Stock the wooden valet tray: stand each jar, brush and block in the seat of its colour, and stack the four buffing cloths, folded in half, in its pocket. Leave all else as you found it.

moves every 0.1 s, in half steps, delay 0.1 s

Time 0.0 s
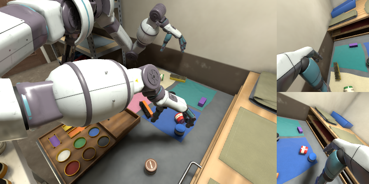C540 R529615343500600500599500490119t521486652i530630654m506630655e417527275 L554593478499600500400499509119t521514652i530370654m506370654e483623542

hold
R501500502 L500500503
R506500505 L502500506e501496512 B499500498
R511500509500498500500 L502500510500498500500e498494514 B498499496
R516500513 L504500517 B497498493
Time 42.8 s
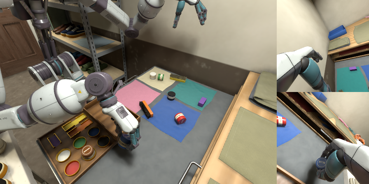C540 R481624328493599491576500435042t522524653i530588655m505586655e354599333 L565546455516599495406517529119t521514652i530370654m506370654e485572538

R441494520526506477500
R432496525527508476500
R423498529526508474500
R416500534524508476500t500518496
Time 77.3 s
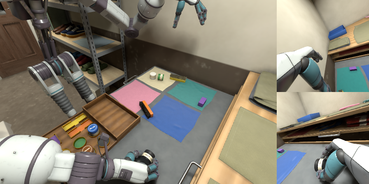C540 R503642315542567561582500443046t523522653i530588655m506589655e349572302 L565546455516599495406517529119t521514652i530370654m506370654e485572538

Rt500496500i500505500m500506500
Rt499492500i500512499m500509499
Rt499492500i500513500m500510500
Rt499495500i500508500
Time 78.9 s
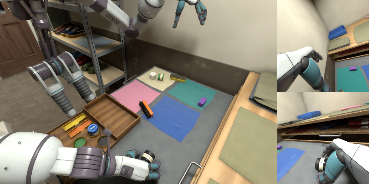C540 R503642316538574556583500444066t521515653i530601655m505601655e350573302 L565546455516599495406517529119t521514652i530370654m506370654e485572538

R505494507469500522500
R506494508467500523500
R507494510469500522500
R506496508469500522500
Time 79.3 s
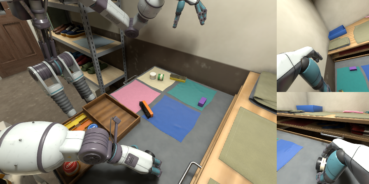C540 R504642316526588539583500444066t521515653i530601655m505601655e353576305 L565546455516599495406517529119t521514652i530370654m506370654e485572538

R507498510469500522500
R507498510467498523500
R507498510467498523500
R507498510469498522500e549502504
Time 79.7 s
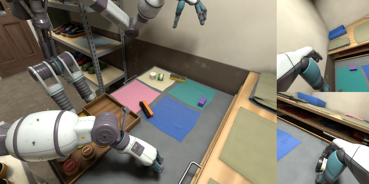C540 R505641317513597519583500444066t521515653i530601655m505601655e359578306 L565546455516599495406517529119t521514652i530370654m506370654e485572538

R506502513469500522500e551502506
R505500511469500522500
R505500511467500523500
R505502511467498523500
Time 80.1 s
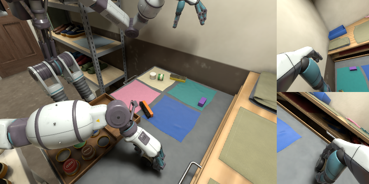C540 R505641318499600498583500444066t521515653i530601655m505601655e369578308 L565546455516599495406517529119t521514652i530370654m506370654e485572538

R508504511467498523500
R508504511469500522500
R508504511469500522500
R505506511468500525500
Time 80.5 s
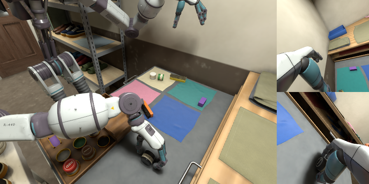C540 R506642319485596476583500444066t521515653i530601655m505601655e380580311 L565546455516599495406517529119t521514652i530370654m506370654e485572538

R505506511468498525500e561496521
R505506511469500522500e559496522
R506506508469500522500
R505508511469500522500
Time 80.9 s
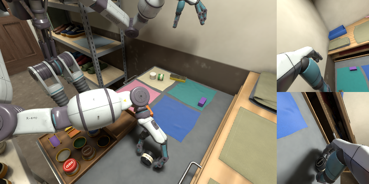C540 R506642320471585457583500444066t521515653i530601655m505601655e391580316 L565546455516599495406517529119t521514652i530370654m506370654e485572538

R507506510467498523500
R507508510469498522500
R506508508470500521500
R505506507474500518500
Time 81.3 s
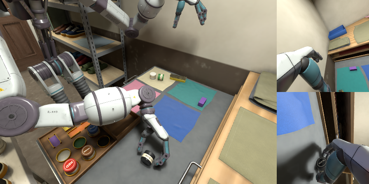C540 R507643321460569440583500445066t521515653i530601655m505601655e402580322 L565546455516599495406517529119t521514652i530370654m506370654e485572538

R503504505479500515500
R502502503485500510500
hold
hold
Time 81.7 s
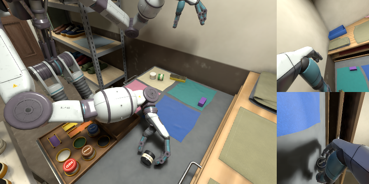C540 R507643321454556431583500444066t521515653i530601655m505601655e409580327 L565546455516599495406517529119t521514652i530370654m506370654e485572538

hold
Rt500505500i500496500m500496500
Rt500506500i500495500m500495500
Ri500495500m500495500
Rt500504500i500495500m500494500
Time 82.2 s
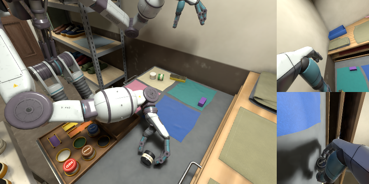C540 R507643321454556431583500444060t521518653i530598655m506598655e409580327 L565546455516599495406517529119t521514652i530370654m506370654e485572538

Rt500504500i500495500m500494500
Ri500495500m500494500
Rt500504500i500495500m500494500
Rt500504500i500495500m500494500
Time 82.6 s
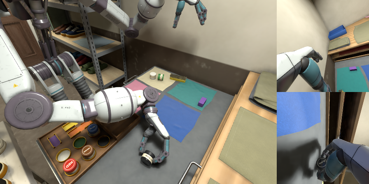C540 R507643321454556431583500444049t521523653i530592655m506591655e409580327 L565546455516599495406517529119t521514652i530370654m506370654e485572538

Rt500504500i500499500m500494500
Ri500498499m500499499
Rt500510498i500494498m500498498
Rt501517497i500489498m501496498
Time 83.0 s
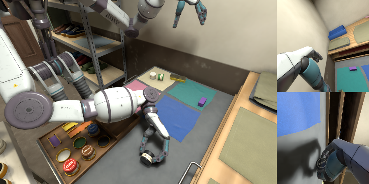C540 R507643321454556431583500444045t521524653i530590655m505587655e409580327 L565546455516599495406517529119t521514652i530370654m506370654e485572538

Rt501517496m501494498
R500500500t501517496i499488498m500493498
Rt501517497
hold
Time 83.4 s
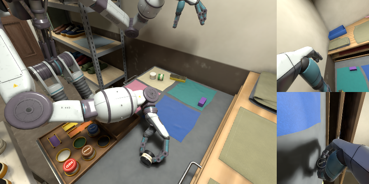C540 R507643321454556431583500444042t521526653i530589654m506588654e409580327 L565546455516599495406517529119t521514652i530370654m506370654e485572538

hold
R500490500e504492492
R500476500
R500452500
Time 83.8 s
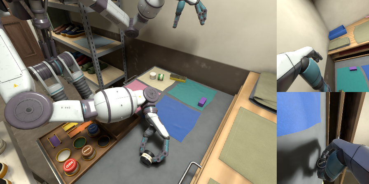C540 R507643321454556431583500444042t521525653i530588654m505587654e409580327 L565546455516599495406517529119t521514652i530370654m506370654e485572538

R496438501502500499500
R488434501511504492500
R476444500521506485500
R467462498528508481500e446498462
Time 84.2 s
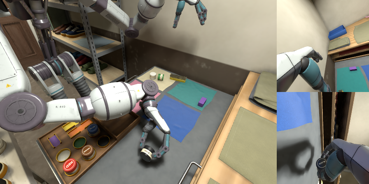C540 R506632322455559433583500444042t521525653i530588654m505587654e408577322 L565546455516599495406517529119t521514652i530370654m506370654e485572538

R466476497530508479500
R467484498530508479500
R466486500530508479500
R466486500528508478500
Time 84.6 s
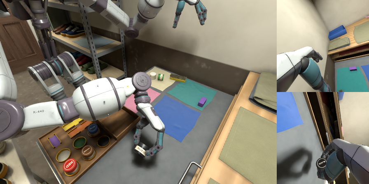C540 R500627322462577449580500440042t521525653i530588654m505587654e396578315 L565546455516599495406517529119t521514652i530370654m506370654e485572538

R464486498528510478500
R464486498529510475500
R464486498529508475500e425500479
R463486496527508476500
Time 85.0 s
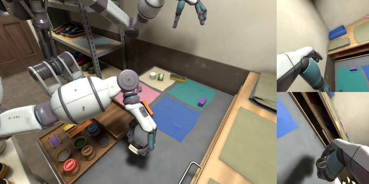C540 R494624323473591468576500435042t521525653i530588654m505587654e381580312 L565546455516599495406517529119t521514652i530370654m506370654e485572538

R464486498527508476500
R460490501527508476500
R458492503526510474500
R453492506526510474500
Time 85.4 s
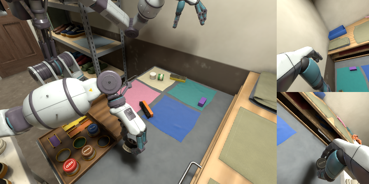C540 R487622324488599488573500431042t521525653i530588654m505587654e365579308 L565546455516599495406517529119t521514652i530370654m506370654e485572538

R451494510525512473500
R444496515523512474500e400490497
R442498518523514474500e398486501
R439498521523514474500e394484506
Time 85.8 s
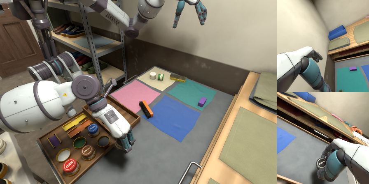C540 R478621326506600505567500426042t521525653i529588654m505587654e346579308 L565546455516599495406517529119t521514652i530370654m506370654e485572538

R437500525522516472500e393482514
R433504527521516473500
R433504527519516472500
R432508525519516472500
